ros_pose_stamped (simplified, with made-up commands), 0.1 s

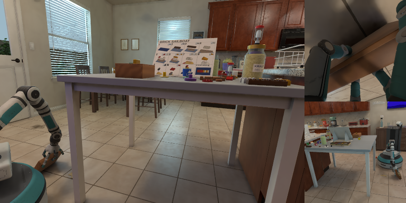R 399 371 112, -19 30 -93, -51 78 36, 30, tips 0 -23 145, 98 -33 140, 14 20 144, -13 18 144, -98 -33 140. Base. Camera 200 -1086 888, 67 71 -21, 73 -68 3
pose: {position: {x: 0.3988, y: 0.3710, z: 0.1121}, orientation: {x: 0.280, y: -0.943, z: -0.174, w: 0.051}}
gripper: {position: 0.0304}
thumb: {thumb_x: 0.0000, thumb_y: -0.0232, thumb_z: 0.1450}
index: {index_x: 0.0978, index_y: -0.0326, index_z: 0.1402}
middle: {middle_x: 0.0138, middle_y: 0.0197, middle_z: 0.1444}
ring: {ring_x: -0.0129, ring_y: 0.0183, ring_z: 0.1444}
little: {little_x: -0.0985, little_y: -0.0334, little_z: 0.1396}
base: {forward: 0.0000, left: 0.0000, turn_left: 0.000}

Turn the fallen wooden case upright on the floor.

pose: {position: {x: 0.3994, y: 0.3703, z: 0.1167}, orientation: {x: 0.279, y: -0.941, z: -0.182, w: 0.053}}
gripper: {position: 0.0473}
thumb: {thumb_x: 0.0000, thumb_y: -0.0329, thumb_z: 0.1461}
index: {index_x: 0.1115, index_y: -0.0356, index_z: 0.1301}
middle: {middle_x: 0.0191, middle_y: 0.0255, middle_z: 0.1461}
ring: {ring_x: -0.0200, ring_y: 0.0260, ring_z: 0.1464}
little: {little_x: -0.1104, little_y: -0.0345, little_z: 0.1314}
base: {forward: 0.0001, left: -0.0001, turn_left: 0.000}
